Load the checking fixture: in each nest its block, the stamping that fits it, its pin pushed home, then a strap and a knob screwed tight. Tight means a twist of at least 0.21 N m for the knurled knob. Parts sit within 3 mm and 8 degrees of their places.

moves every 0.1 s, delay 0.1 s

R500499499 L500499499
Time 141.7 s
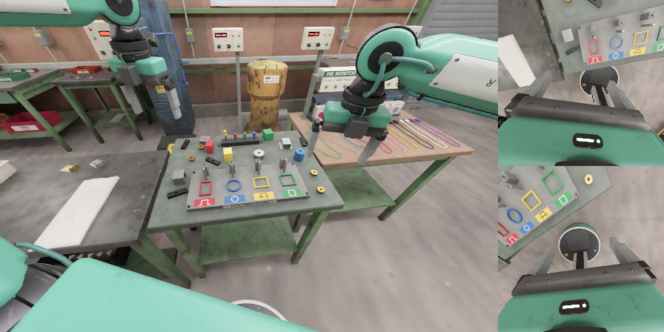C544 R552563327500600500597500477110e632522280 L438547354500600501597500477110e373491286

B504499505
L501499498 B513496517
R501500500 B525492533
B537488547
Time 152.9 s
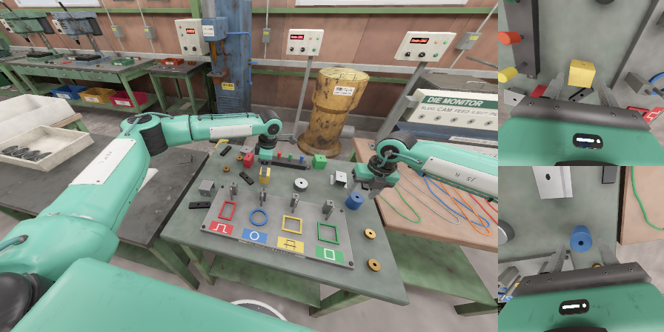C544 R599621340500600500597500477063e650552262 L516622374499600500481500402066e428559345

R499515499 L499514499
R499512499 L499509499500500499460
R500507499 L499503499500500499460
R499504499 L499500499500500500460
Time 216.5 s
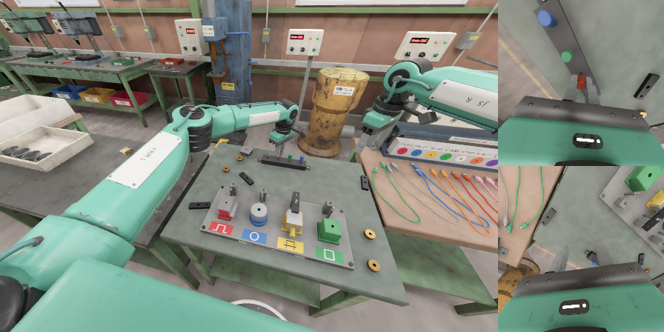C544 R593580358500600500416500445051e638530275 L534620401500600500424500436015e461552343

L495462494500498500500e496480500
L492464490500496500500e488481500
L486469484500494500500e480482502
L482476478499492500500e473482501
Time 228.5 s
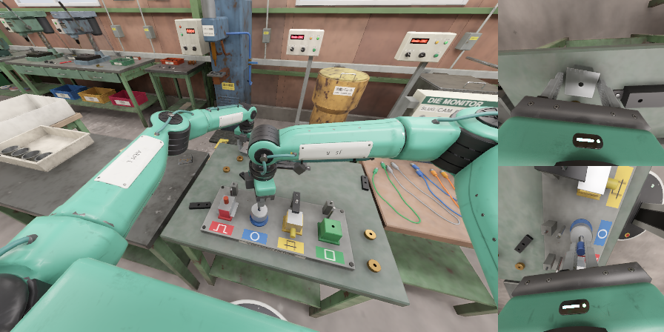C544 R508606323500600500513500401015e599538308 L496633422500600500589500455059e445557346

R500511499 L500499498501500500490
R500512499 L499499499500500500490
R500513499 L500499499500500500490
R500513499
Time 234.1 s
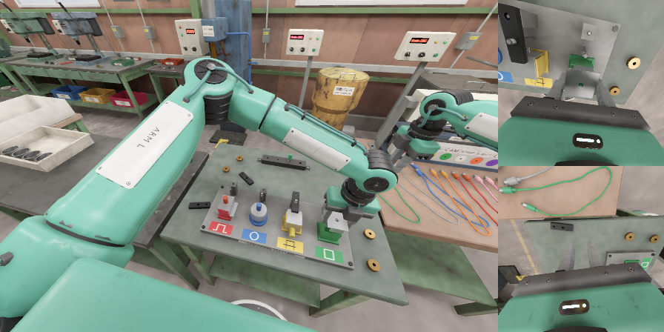C544 R622595351500600500490500400025e649541261 L564611311500600500597500476057e479525333

R499499499
hold
R498499499
hold
hold
R498498499
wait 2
L498499499
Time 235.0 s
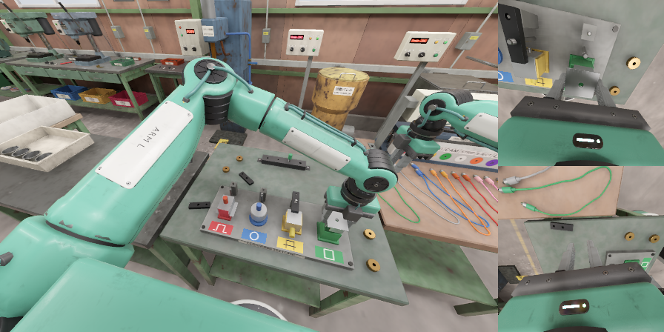C544 R622595351500600500490500400025e649541261 L564611311500600500597500476057e479525333

L498501499
L498503499
L498505499
L498508499
L498510499
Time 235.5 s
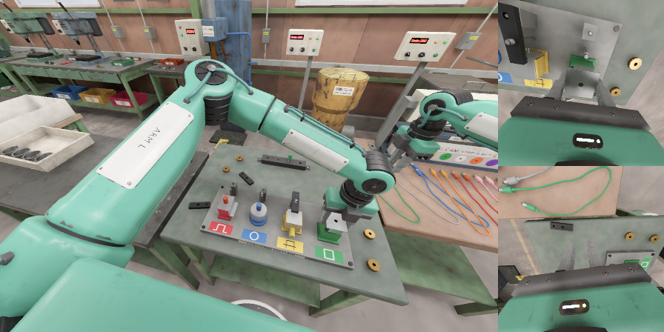C544 R622595351500600500490500400025e649541261 L564613311500600500597500476057e480527334

L499511499e504506500
L499510499e503505500
L499506499e501505501
L499504499e501505501
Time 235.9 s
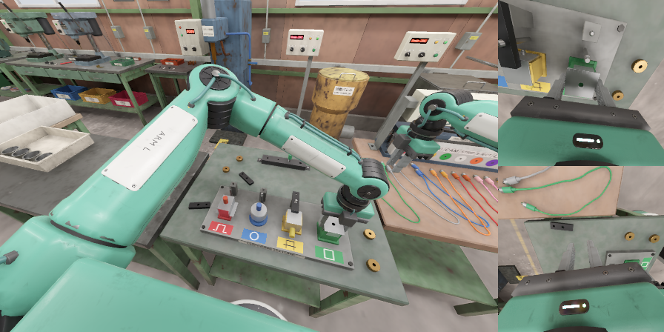C544 R622595351500600500490500400025e649541261 L563618311500600500597500476057e480528334

Le501502500
hold
R499499499
hold
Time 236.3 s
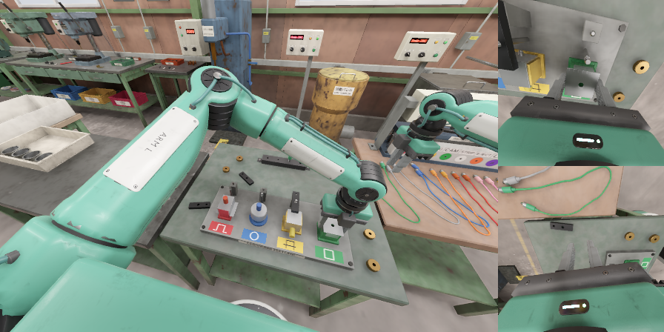C544 R622595351500600500490500400025e649541261 L564619311500600500597500476057e481529334

L499499500500500500510
hold
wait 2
L499498499
L499492499
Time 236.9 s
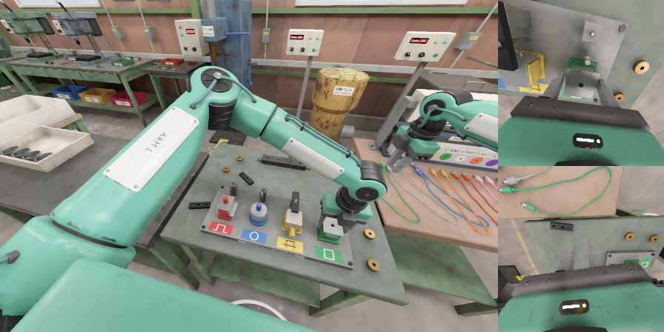C544 R622595351500600500490500400025e649541261 L564619311500600500597500476067e481529334

L498485499
L496475501500499500500
L493469505500498500500
L486474512500495500500
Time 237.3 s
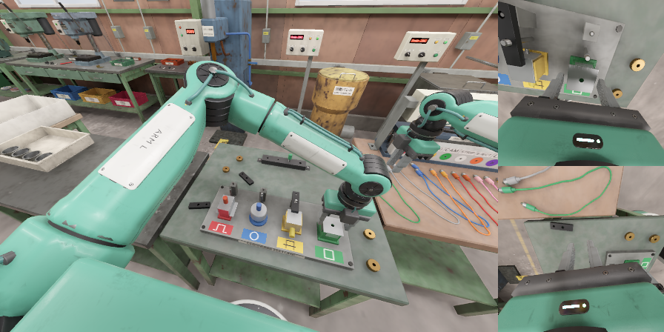C544 R622595351500600500490500400025e649541261 L563611311500600500597500477067e477524334

L477483520500491500500e475489506
L469492528500488500500e467492509
L464498533500487500472e463496510
L462502535500486500500e462500510
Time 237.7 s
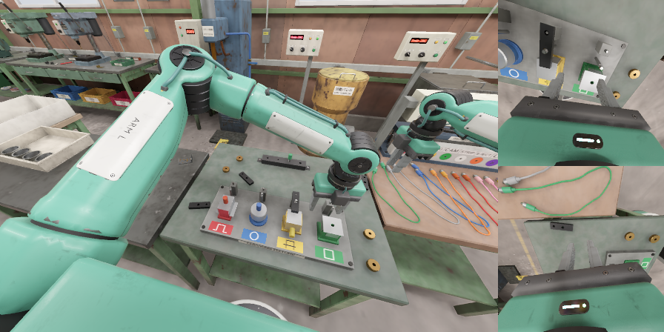C544 R622595351500600500490500400025e649541261 L552605321500600500600500491066e463520337

L462502535500485500500e462501508
L462502535500485500500e463501506
L462501534500485500500e464502505
L462501535500485500500e464503504
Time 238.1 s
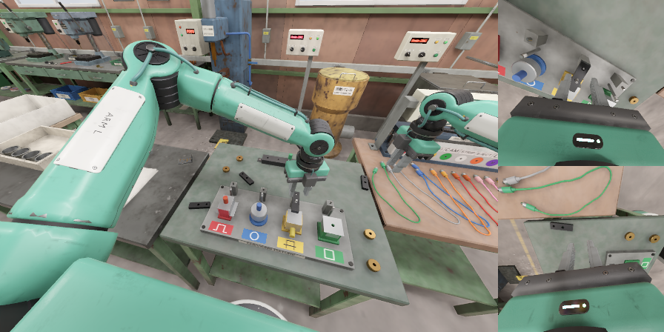C544 R622595351500600500490500400025e649541261 L536606337500600500599500513039e446520340

L462501535500486500500e467503502
L462502535500486501500e468504501
L462501535500485501500e470504500
L462502535501485500500e471505499
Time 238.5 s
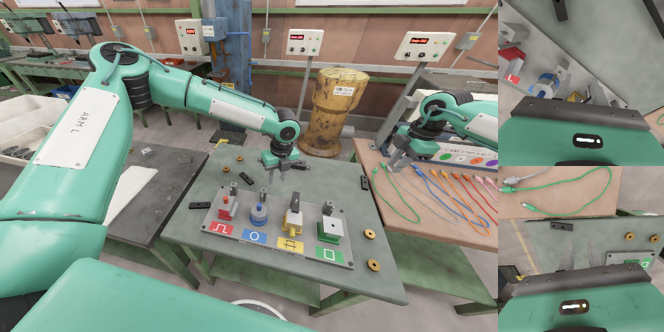C544 R622595351500600500490500400025e650541261 L522607351500600499595500532039e434521340

L462502534501486500500e472505498
L464504532500487500500e475506498
L467506530500487500500
L473513525500489500500
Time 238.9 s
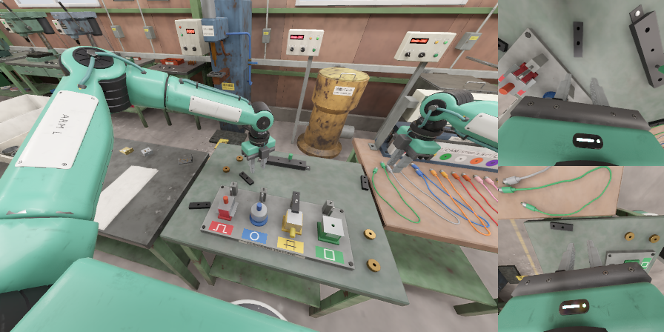C544 R623595351500600500490500400025e650541261 L504609368500600500584500554039e419523339

L480520518500492500500
L488528510
L494533504501498501500e506517506
L498527501e508513505
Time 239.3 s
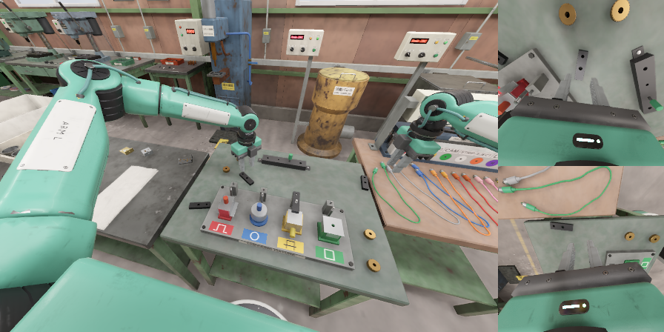C544 R623595351500600500490500400025e650541261 L497617374501600499578500562039e417528340

L500517499e505508503
L499508498
hold
hold
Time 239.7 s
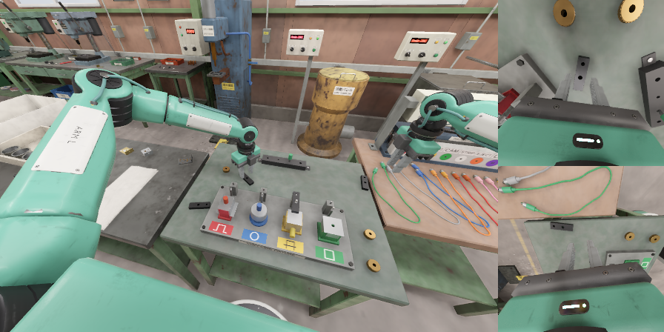C544 R622595351500600500490500400025e650541261 L496627375500600500578500563039e419532341

hold
R494500502 L499506500
R488501506 L499514500
R479504512 L499517499
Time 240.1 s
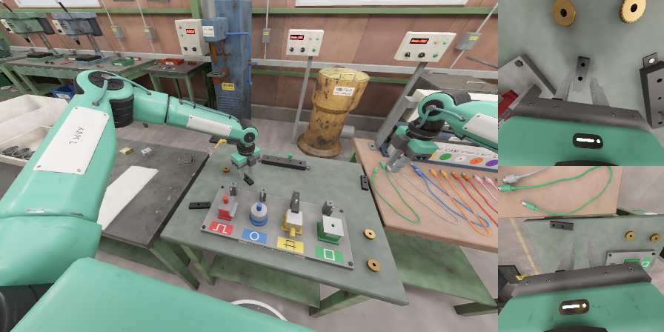C544 R620595352500600500491500400025e649541263 L496629375500600500578500563039e419534342

R470506518500500499507 L499515499500500499462
R462508522500499499500e479500534 L499508499
R457509525e475498536
R455509527
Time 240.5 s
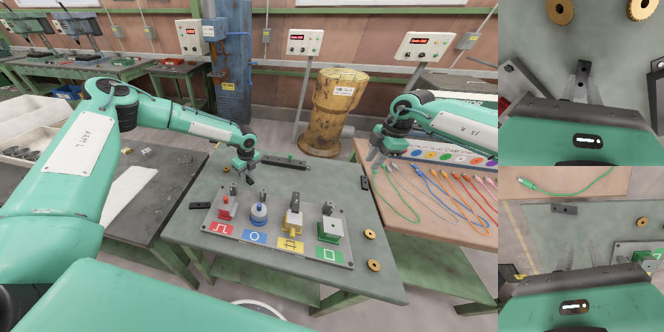C544 R607599360500600500491500400032e644541272 L496633375500600500578500563023e419536342

R455509527
R455510527
R455510527
R455510527501499500500
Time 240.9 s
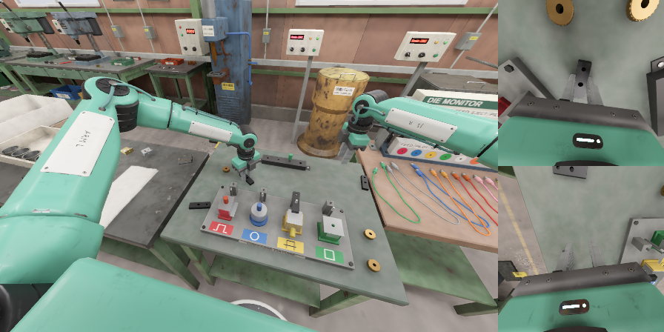C544 R588604373500600499491500400032e631542287 L496633375500600500578500563023e419536342

R455509527
R455510526
R456509526
R457509526500499500500
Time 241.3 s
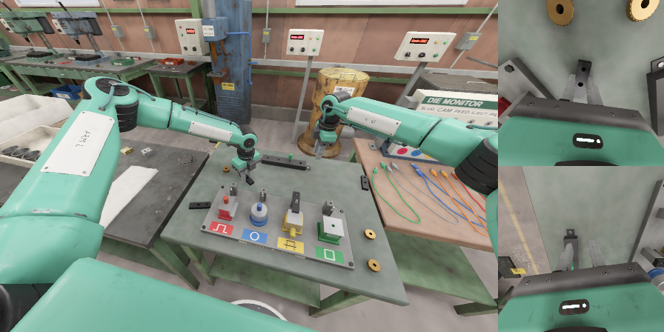C544 R566609386500600500492500400032e610546304 L496633375500600500578500563023e420536342

R459509525
R465508521
R473506515
R482503510
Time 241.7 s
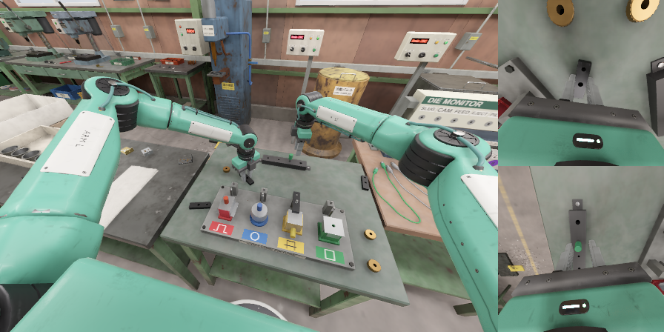C544 R551613396501600499493499400032e591550312 L496633375500600500578500563023e420536342

R490501506
R496500502
hold
hold
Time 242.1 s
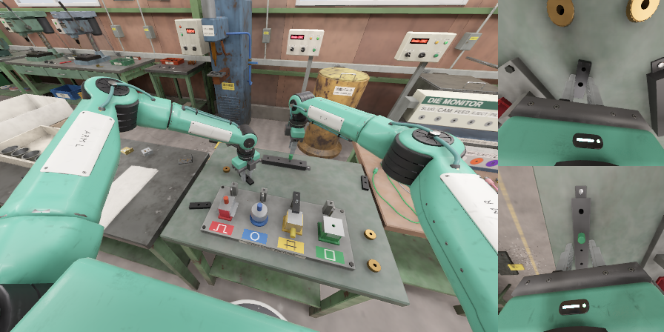C544 R548613398501600500493500400032e587550313 L496633375500600500578500563023e420536342

hold
hold
R501499498
R502499498
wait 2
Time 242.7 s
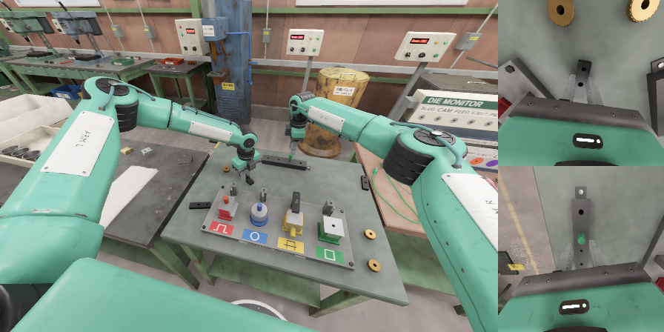C544 R548613397501600500493500400032e588550313 L496633375500600500578500563023e420536342

hold
R501507498
R501515497
R501519498
R501519499
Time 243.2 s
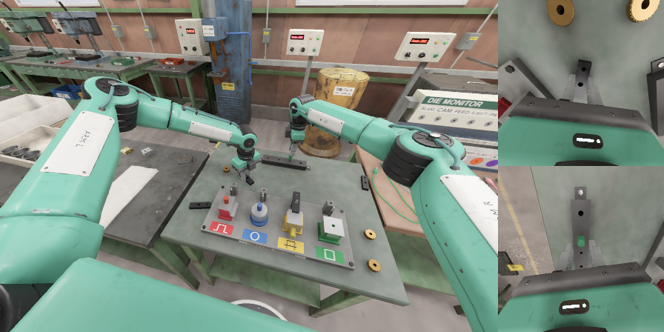C544 R548618397500600500493500400032e588553313 L496633375500600500578500563023e420536342

R500514499
R500509498
hold
hold
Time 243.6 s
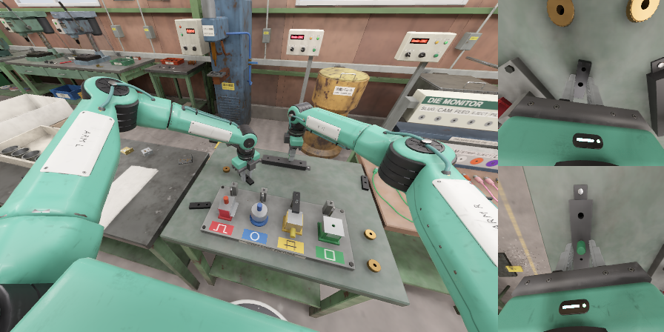C544 R548623397500600500493500400032e588556313 L496633375500600500578500563023e420536342

R501499499501500500468
hold
hold
hold
